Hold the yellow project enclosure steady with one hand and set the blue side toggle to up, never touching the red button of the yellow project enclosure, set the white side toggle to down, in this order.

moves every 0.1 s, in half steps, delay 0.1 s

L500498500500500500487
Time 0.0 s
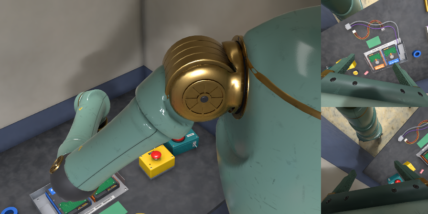C540 R561685424499600500400499494110e624645390 L459699428500600501400500494110e463629356

R495490506498504503500 L504486508498492496500
R485474516495512509500 L507466523492478491480
R478462526493518512500e484490518 L510454536490468487500
R475460529493520512500e491484531 L512450540488466486487
R478460529493520512500e494484534 L513450538488466486500
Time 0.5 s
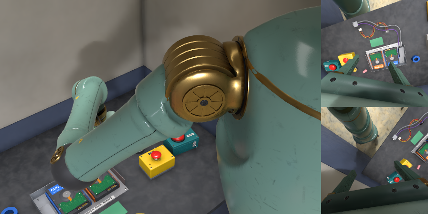C540 R558680428493600496400493503110e622644392 L460692433508600496403507478073e462628362

R476460527493520515500 L512448537488466486487
R478460526493518515500 L513448535489466484500
R476458527493518515500 L512448537489466484488
R476460527493518512500e487484523 L512448537487466485500
R476460527493520512500e497480533 L512448540488466486487
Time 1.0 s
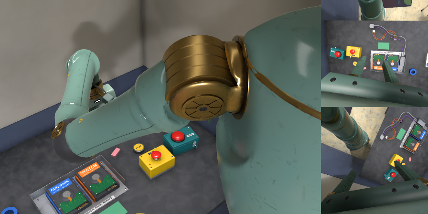C540 R551668436479597492405481523110e618639400 L464677444525596490418516445047e460623377

R475458529492520514500e499480534 L514448541488468486500
R478460529493520515500 L513450538489468484489
R476458527495518514500 L513448538489466484500
R476458527495518514500e491482521 L512448537488466486492
R476458527492520514500e494480524 L511448539488466486500
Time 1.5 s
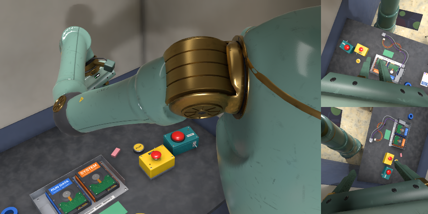C540 R544658443466593491413472541110e616634407 L467664454541591490441518422015e460615389

R478460529492520514500e493482520 L514448541489466484493
R478460529495518514500e494482521 L514448541491466485500
R476458527495518514500e502478527 L514448541490466487494
R476456527493520515500e502478527 L512446540488466486500
R478458529493520515500 L511446541488466486500
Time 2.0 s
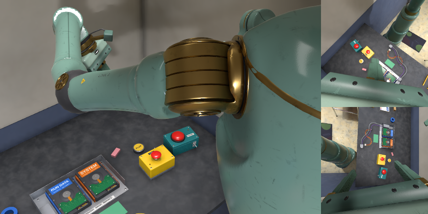C540 R539648450454589491424466556110e615630412 L470651464553584495467516407000e460609396

R477458530493520515500 L511448541489466484500
R475458529495518514500 L511446541489466484500
R477458530493518512500e500476523 L511448541490466487500
R478458529493520512500e505476526 L511448541490466487500
R480458530493520515500 L511448541489466484500
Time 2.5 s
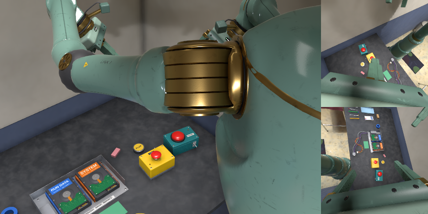C540 R532636459442581495441462572110e614623419 L472636476565576506502507400000e462601405

R478458529493518515500 L511446541489466484500
R483468522494514511500e499482512 L508460532493476490500
R493484510 L503482515
R500496503502502501500 L500496503500496500500
hold
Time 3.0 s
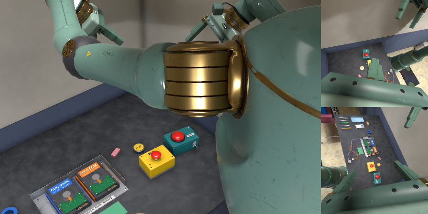C540 R528630464436577498451461578110e613619421 L474628483569571513519500402000e463596409

L500498497500500500500
hold
hold
R501500498
L501502498
R500506497e505506504 L501506498e500508500
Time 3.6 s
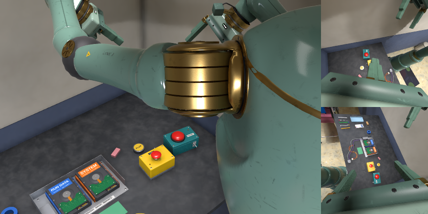C540 R529630464436577498451461578110e613620421 L474628483569571514519500402000e463597408

R500514497e510512507 L501514498e498514499
R501522498e510520507 L501522498e497522498
R502528501e510526507 L500528500e497526498
R502536501e510534507 L500536500e496534499
R500542500e508540506 L500542500e497540498
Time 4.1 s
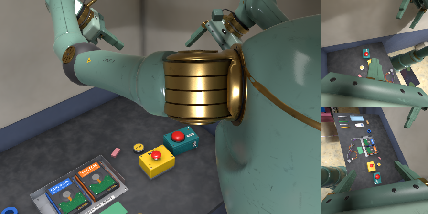C540 R529636463436577499452461578110e615626423 L474634483569571514519500402000e463603408

R501548498e508542506 L501548498e498544499
R501554498e509544502 L501552498e498546499
R501552498e509544502 L501550498e498544499
R501544498e505540504 L498544499e498542499
R500540500e505540504 L498540499e498540499
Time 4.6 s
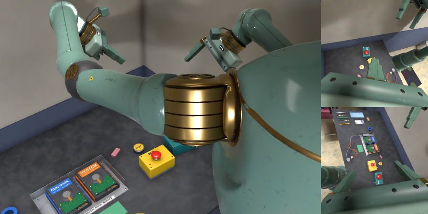C540 R529649463436577498451461578110e617637424 L474647483569571514519500402000e462614408

R500540500e505540504 L500540500e498540499
R501542498e505540504 L501542498e498542499
R501540498e505538504 L501540498e498542499
R501538498e504538505 L501538498e498540499
R500536500e504538505 L500536500e497538500
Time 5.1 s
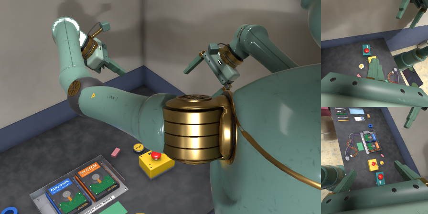C540 R529660463436577498451461578110e618647425 L474658483569571514519500402000e462625407

R500542500e504540505 L500542500e497542500
R500542500e505542504 L501542498e497544498
R501542498e505542504 L501542498e497542498
R500538497e504540505 L501538498e497540500
R501542498e505542504 L500542500e497542500
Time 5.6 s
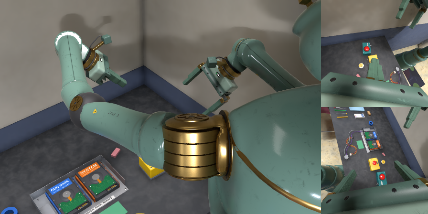C540 R529670464436577498451461578110e619656426 L474668483569571514519500402000e461634407

R500542500e505542506 L500542500e497544500
R500544500e505544506 L500544500e496546499
R500546500e505544506 L501546498e496546499
R501544498e506544505 L501544498e496546499
R501542498e505544506 L501542498e496544499
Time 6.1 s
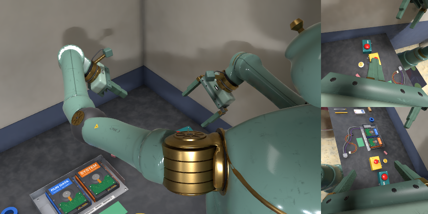C540 R528683464436577498451461578110e620669428 L474681483569571514519500402000e460648407

R501542498e505544506 L501540498e496544499
R501542498e505542506 L500542500e496544499
R500542500e505542506 L500544500e496542499
R500542500e505542506 L500544500e494542498
R500542500e504542508 L501542498e494544498
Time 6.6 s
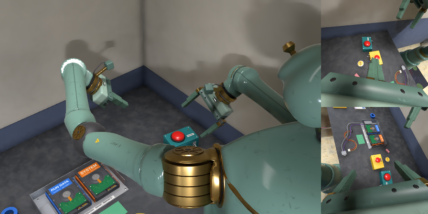C540 R529693464436577499451461578110e621678429 L474691483569571514519500402000e459657407

R501540498e505542509 L501538498e494542498
R501540498e505542509 L501540498e494542498
R501542498e505542509 L500540500e493542500
R500542500e507542510 L500542500e493544500
R501502498 L503506500e503502502
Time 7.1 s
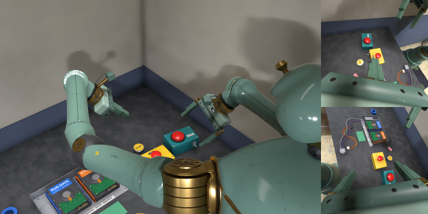C540 R528701464436576499451461578110e622687431 L473699483569571514520501402000e457666405

hold
hold
hold
hold
Re493508492
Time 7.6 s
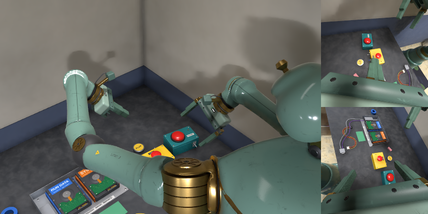C540 R528702463436577498451461578110e622687431 L474701483569571514519500402000e457666406

Re477520480
Re463530466
Re454530462
Re454524462
hold
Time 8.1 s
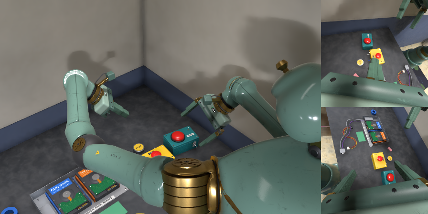C540 R528702463435576498451461578110e614693423 L474701483569571514519500402000e457667406

Re487506487
hold
hold
R501500498
hold
Re489504491
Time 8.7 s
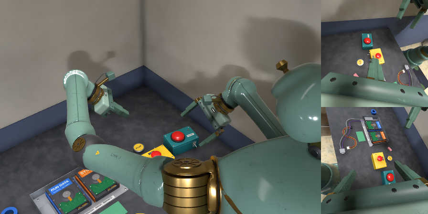C540 R528702463436576498451461578110e612694421 L474701483569571514519500402000e457667406

Re481506485
hold
hold
hold
L501500498
R500510500e513506510 L501510498e497506500
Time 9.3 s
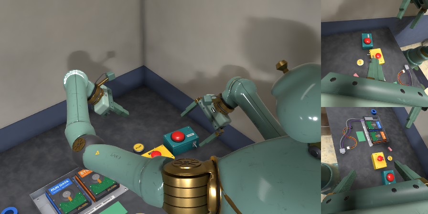C540 R529702463436576498451461578110e609695420 L474701483569571514519500402000e457667406

R500526500e524520521 L500526500e496520499
R502544501e532532527 L500542500e493534500
R502554501e534536528 L502554501e493542500
R500548500e530534526 L500550500e493542500
R500540497e524532524 L500542497e491538498
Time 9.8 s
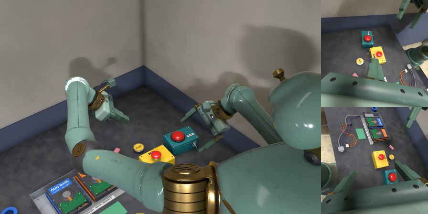C540 R528712464436577499451461578110e617702426 L474711483569571513519500402000e456675406

R501534498e522530524 L500536497e491536498
R501538498e526528528 L501536498e491536498
R501530498e527520534 L500530500e488534499
Re526506535 Le490522497
L501500498
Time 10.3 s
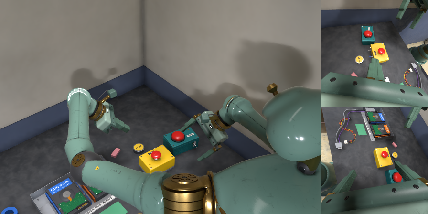C540 R528721463436577499451461578110e622708432 L474719482569571513519500402000e453682405

R503502500
R501506498
hold
hold
hold
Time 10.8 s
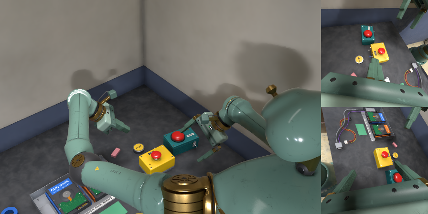C540 R528721463436577499451461578110e622708431 L474720483569571514519500402000e454682405

R471508475503498500500
R441518449504496501500
R422518437504496501500
R420516443504496501500
R417510451504496501500
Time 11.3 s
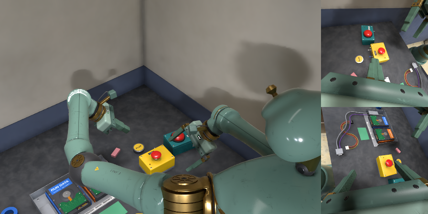C540 R514725452436576499449458575110e612709427 L474720483569571514519500402000e453682405

R413506458506496502500
R408498465506496502500e438462498
R414494471506496502500e446444514
R448496485e467458513
R481498495
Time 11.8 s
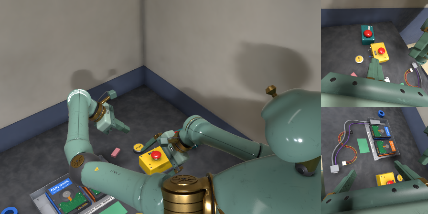C540 R494725444435576500447455572110e599702426 L474720483569571514519500402000e453683405

hold
R503498500500500500500
hold
R500498500
R500500500 L500500500
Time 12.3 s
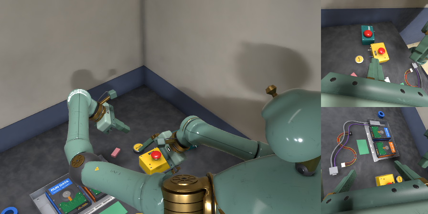C540 R493725444435576500447455572110e598700426 L474720483569571514519500402000e453683405

R500508500e498514499 L500510500e499512502
R501526498e498534499 L503526500e497526500
R500542500e499548502 L502544501e494538501
R500554500e500554503 L500554500e494544501
R500550500e500552503 L500550500e493544500
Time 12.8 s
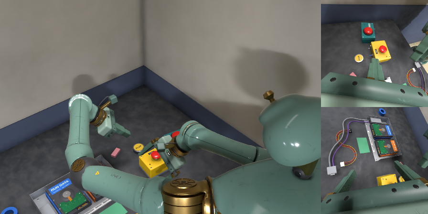C540 R493733444435576500447455572110e597708426 L474728483569571513519500402000e453690405

R501542498e501548506 L501540498e493540500
R501536498e500546507 L501536498e493538500
R500538500e500546507 L501536498e491538498
R500536500e500548507 L500536497e490536500
R501528498e497544510 L501528498e488532499
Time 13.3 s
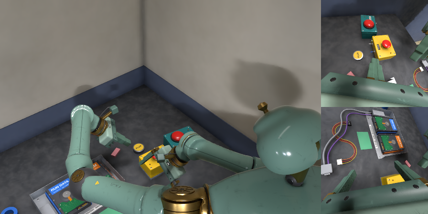C540 R493744444435576500447455572110e597721428 L474739483569571513519500402000e450700404

R501512498e498530509 Le490520497
L501498498
hold
hold
hold
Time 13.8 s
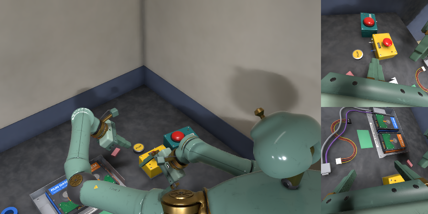C540 R493746444435576500447455572110e597725429 L474740483569571514519500402000e449702404

R509492537490508500500 L505512504
R518482575481516498500e502464530 L511522509
R524480594478518499500e509442547 L514526511
R524484594481518498500e513436548 L514526511
R529490593484518498500e510446536 L511526509
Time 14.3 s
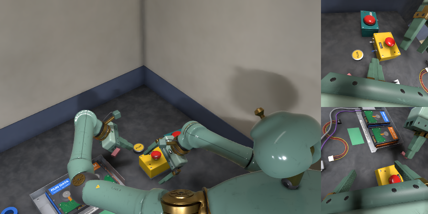C540 R496743459436577497454465582110e598718434 L476745485570571513519500402000e450704405

R530496589487514500500 L512526507
R530510579493510502500 L514524508
R527526564 L513524510
R522536547500502500500 L513526510
R515538529 L513526510
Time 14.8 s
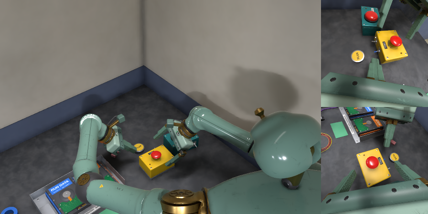C540 R504747480436577496462472588110e598708439 L480752487570571513519500402000e454708409

R512538517 L511524509
R510538507 L514524508
R509538505 L514524508
R508534503e500504500 L512524507
R506522502 L506514505
